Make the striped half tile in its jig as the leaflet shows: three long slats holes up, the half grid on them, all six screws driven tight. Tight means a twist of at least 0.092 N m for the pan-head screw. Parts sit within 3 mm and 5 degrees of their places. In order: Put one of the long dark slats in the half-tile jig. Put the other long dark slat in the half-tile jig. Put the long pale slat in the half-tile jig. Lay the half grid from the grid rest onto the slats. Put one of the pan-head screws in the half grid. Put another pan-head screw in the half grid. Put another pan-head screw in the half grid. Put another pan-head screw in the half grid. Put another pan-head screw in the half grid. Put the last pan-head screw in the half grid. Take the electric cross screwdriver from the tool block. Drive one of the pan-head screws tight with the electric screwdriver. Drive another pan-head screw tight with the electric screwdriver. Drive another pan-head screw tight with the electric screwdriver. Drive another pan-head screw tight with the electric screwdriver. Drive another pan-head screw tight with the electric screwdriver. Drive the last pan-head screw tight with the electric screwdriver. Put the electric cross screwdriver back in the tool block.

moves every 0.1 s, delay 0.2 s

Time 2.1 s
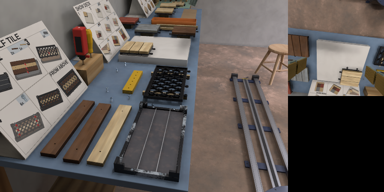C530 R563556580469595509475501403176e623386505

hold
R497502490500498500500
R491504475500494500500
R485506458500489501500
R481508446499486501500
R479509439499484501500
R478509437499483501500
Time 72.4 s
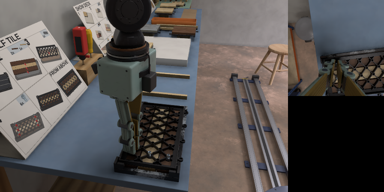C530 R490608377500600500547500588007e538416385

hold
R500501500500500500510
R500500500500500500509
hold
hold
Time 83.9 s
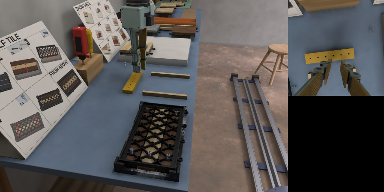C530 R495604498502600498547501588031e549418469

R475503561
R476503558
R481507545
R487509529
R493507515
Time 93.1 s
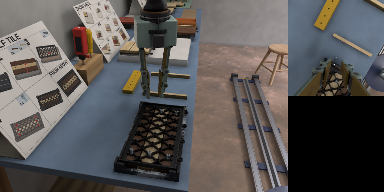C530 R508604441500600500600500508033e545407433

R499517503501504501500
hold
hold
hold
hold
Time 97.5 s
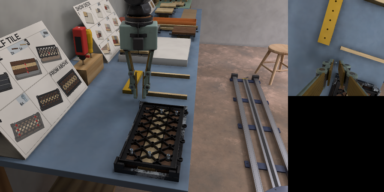C530 R496610451500600493600500494019e540417445

R500500505478500501500
R500501507471500501505
R499500508467500502500
R499500508466501503503
R500500508467501503500
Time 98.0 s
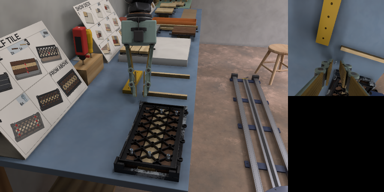C530 R496610453499592460600498495026e542426466

R501500508468501503500
R501505506474501502500
R501510505481501502500
R501508502488501501500
R500506501493501501500
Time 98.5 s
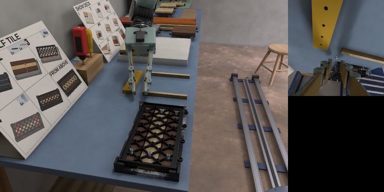C530 R496611458497560420600499496029e543455495

hold
hold
R501500500500501500500
hold
hold
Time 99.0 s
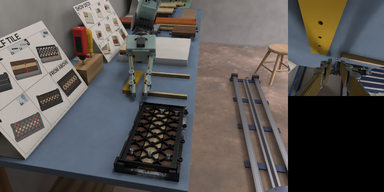C530 R496613458496550413600500495029e543465500

R500503494500500500491
R500505488500500500489
R499506487
R499505491
R500504496
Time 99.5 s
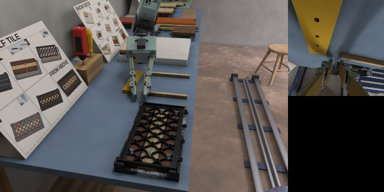C530 R496614456495550414600500495018e542465499

hold
R500500500
R500500500500500500482
hold
R500500500
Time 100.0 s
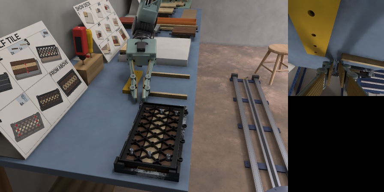C530 R496616453495550413600500495018e541466498

hold
hold
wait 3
R500497500
R500495500501500500500
R500495499508500500500
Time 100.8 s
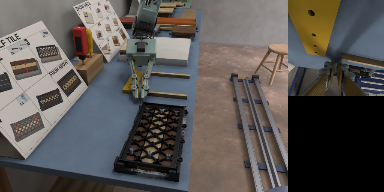C530 R496616453495550413600500495007e541466498

R500495498515500499500
R500494497519499499500
R500494498520499499500
R499494497520499498500
R500494497521499498500
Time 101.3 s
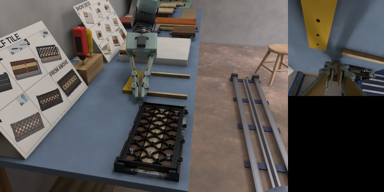C530 R496613452495563423600501494007e542452491

R500495497521499498500
R499496496520499499500
R499497496520499499500
R500498496520499498500
R500499496520500498500
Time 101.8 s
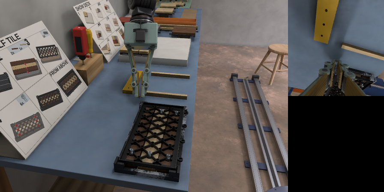C530 R496611451496586449600501494007e542430472

R499500496520500498500
R499501496519499498500
R500501496518499499500
R500502497516500499500
R500501497513500499500
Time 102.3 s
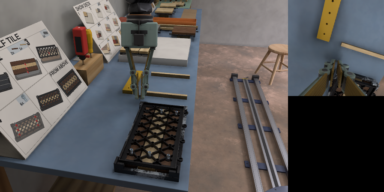C530 R496611449499598480600500495007e541419451

R499502498512500499500
R499502497511500499500
R499502497511500499500
R500502498511500499500
R500503498511500499500
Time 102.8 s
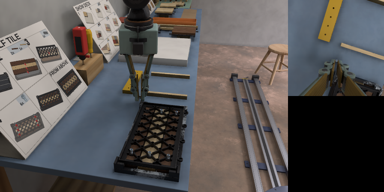C530 R496612448500600503600500495007e538417436

R500503498511500500500
R499503498513500500500
R499504498515500499500
R498504499514500499500
R498504500509500500500
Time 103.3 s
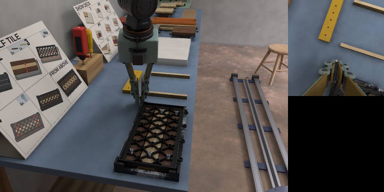C530 R496613446501598521600500495007e535419424

R499503500
hold
hold
hold
R500501500500500500510
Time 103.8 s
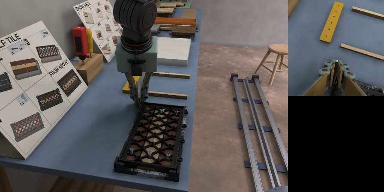C530 R495615446502594533600500495007e532423416

R500501500500500500508
hold
hold
hold
hold
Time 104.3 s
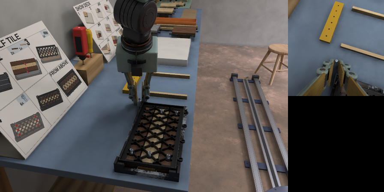C530 R495615446502594533600500495016e531423416

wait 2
R500486500500499500500
R500473501499497499503
R500474502497491499500
R500487503494486498508
R500496504493483496500
R500499504493482496500
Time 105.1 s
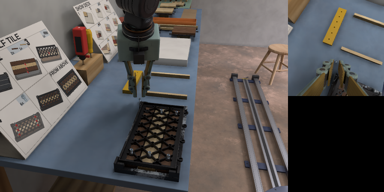C530 R495606446499595531600499504022e536416417

R499501504493482497505
R500500503493484498500
R501500503493486498500
R500501503494486498500
R500501503494486498505
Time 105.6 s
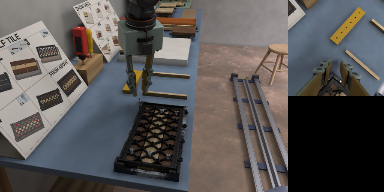C530 R495605448497598518593496537029e540412426

R500501502494487498500
R501501503494487498500
R501501503494486497500
R501502502494487498500
R500506502495488498500
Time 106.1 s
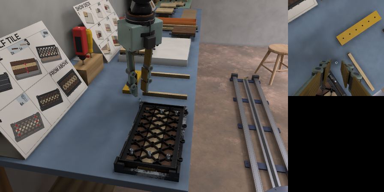C530 R496606450498600507580497560034e541412434

R500507502496490499503
R500505501497494499500
hold
hold
hold
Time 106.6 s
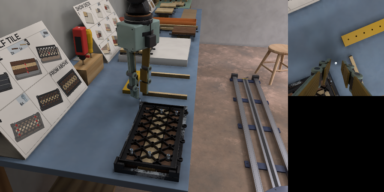C530 R496608451500600500568500573037e540415440

hold
R500506500500499500485
R501512500500499500483
R500513500
R500509500
R500504500
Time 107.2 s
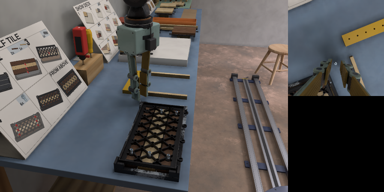C530 R496612451500600500568500573022e539417440

R500502500
hold
R500500499500500500480
hold
R500500500
hold
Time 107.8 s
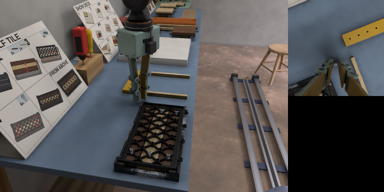C530 R496613450500600500568500573020e538419440

hold
hold
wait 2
R500488499
R500476497500499500500
R503470486500495500500
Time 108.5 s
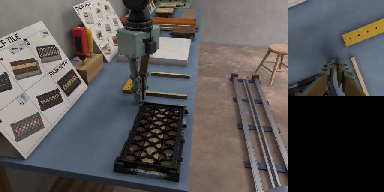C530 R496613450500600500568500573007e538419440

R504475473500491500500
R505486462500488499500
R506497458500486499500
R504506466499488499500
R503507477499492499500
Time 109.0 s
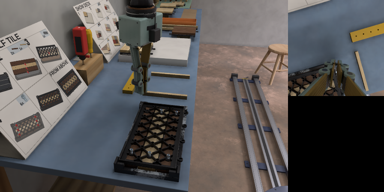C530 R497601440499600500558500581007e544408431

R502506488
R501503494498499500500
hold
hold
hold
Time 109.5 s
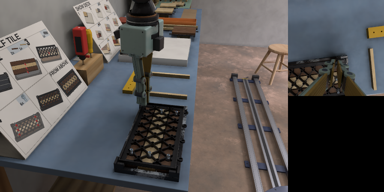C530 R499604428500600500547500588007e542409423

R506501498
R510502495
R508504496501499500500
R503505498
R501506499500500499500
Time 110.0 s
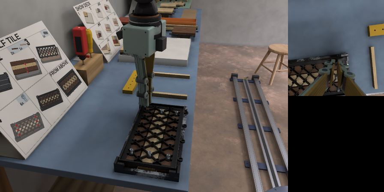C530 R501604427500600499547501588007e542409423

R501505500
R500505500
R500506500
R500506500
R500507500
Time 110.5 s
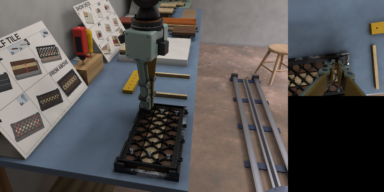C530 R502607427500600500547500588007e540411422

hold
hold
R500503500
R500499500
R500499499
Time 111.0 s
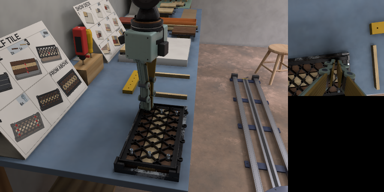C530 R502607427500600500547500588007e540411422

hold
R500502499
R500504500
R500505500
R500505500
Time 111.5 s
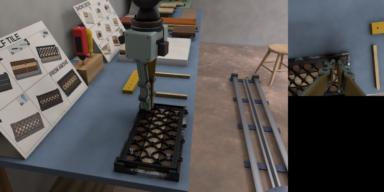C530 R502607426500600500547500588007e540411422

hold
hold
R499501500500500500510
R499500500500500500509
hold
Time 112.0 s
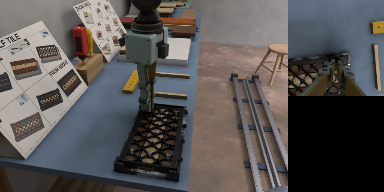C530 R502609426500600500547500588007e539412422

R500500500
hold
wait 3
R498484502
R494469508500499501509
R484464523501497504500
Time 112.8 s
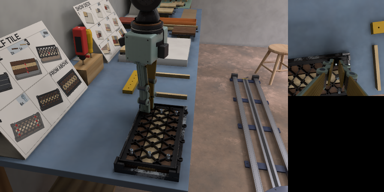C530 R502608426500600500547500588017e539412422

R470469539502496507517
R464471548503496508500
R464471549503495508508
R463471548504495509500
R463472549504495510508
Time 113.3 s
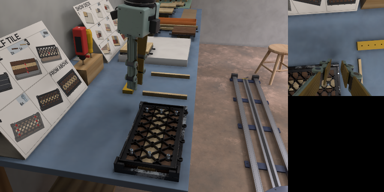C530 R491591441491600502542502591034e549401430

R464471549504495510500
R463472551505495510508
R463471550505495510500
R463471549504495510508
R463472549504496510500
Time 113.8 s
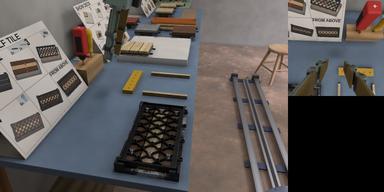C530 R471576468476597506532502595057e556397443

R465473547504496510505
R472478538504496509500
R480484527503497508500
R488491514
R494496507502500503500
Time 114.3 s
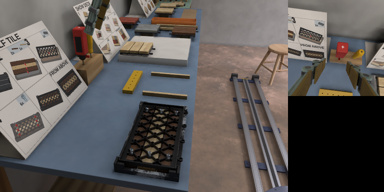C530 R453561494461592508523501597070e560397455

R497499502
hold
hold
R494511500500501501495
R487524501500501501492
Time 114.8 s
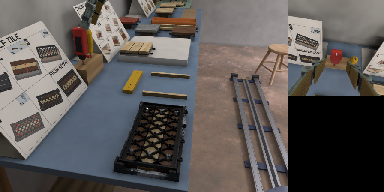C530 R449558498457590509521500598070e561398457

R482534503
R482535503
R483533503500501501500
R484532503
R488524503
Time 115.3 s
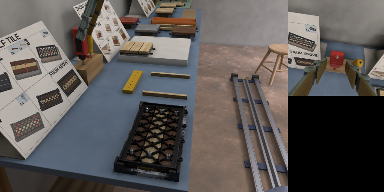C530 R443571499457590510522500598062e552408459

R491516502
R495508501
hold
hold
hold
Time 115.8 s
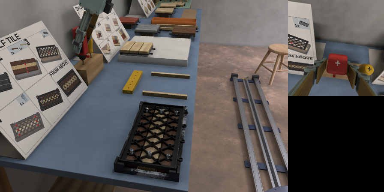C530 R437583500457590510523500597062e545418461

hold
R500500500500500500460
R500500500500500500460
R500500500500500500460
R500500500500500500460
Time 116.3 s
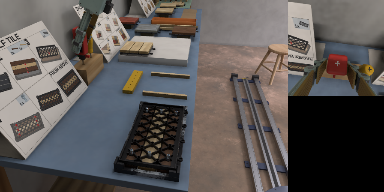C530 R437582500456589510523500597062e545418461

R500500500500500500460
R500500500500500500490
R501500500500500500490
R500500500500500500490
hold
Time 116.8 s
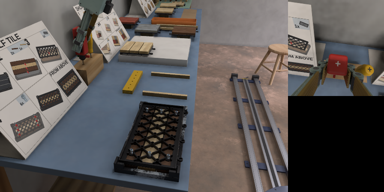C530 R437582500456589510523500597041e545418461

hold
hold
hold
R500491500
R501481500
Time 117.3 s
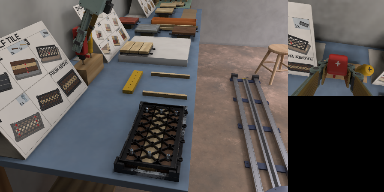C530 R437582500456589510523500597041e545418461

R501471500
R500468500
R500472500
R501475500
R501473499
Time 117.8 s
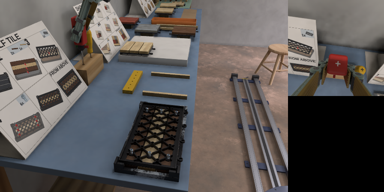C530 R437570500456589510523500597041e550411460

R504470495500502500500
R512479487500505500500
R518492480500508500500
R520498477501510500500
R519499478500509499500
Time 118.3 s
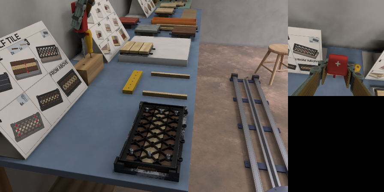C530 R440558496456589512528501596041e556402455

R517502481500508498500
R515504483500507498500
R515503482500507499500
R515503483499507499500
R515504484499507498500
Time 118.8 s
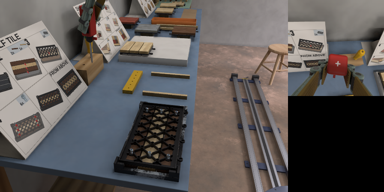C530 R450559485458589519543501590041e559395446

R515503484500507499500
R515503483500507499500
R516503483500507499500
R519505480500508499500
R520506478500509499500
